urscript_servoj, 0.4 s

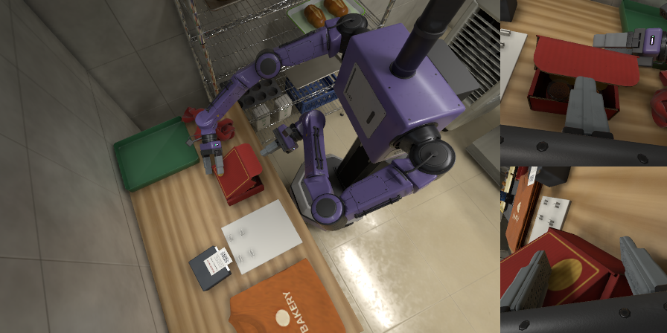R joints 82 9 35 35 53 -67 131, 661 -49 81, 14 87 -47, 60 -45 -67, 78. L joints 71 14 78 119 -46 139 56, 448 -18 185, 88 9 -46, 13 -99 5, 0. Torso joints 826. Base. Camera 555 399 1083, -4 -39 -92, -96 27 -7
servoj([1.4253, 0.1654, 0.6161, 0.6029, 0.9212, -1.1689, 2.2822]) # right
rq_move(42) # right
servoj([1.2436, 0.2375, 1.3608, 2.0686, -0.8019, 2.4282, 0.9817]) # left
rq_move(255) # left
set_torso([0.826])
set_base([0.000, 0.000, 0.0000])

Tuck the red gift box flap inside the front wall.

servoj([1.4275, 0.1655, 0.6152, 0.6069, 0.9199, -1.1662, 2.2797]) # right
rq_move(43) # right
servoj([1.2084, 0.0884, 1.6793, 1.7590, -0.4045, 2.2908, 0.7910]) # left
set_base([0.000, 0.000, 0.0002])
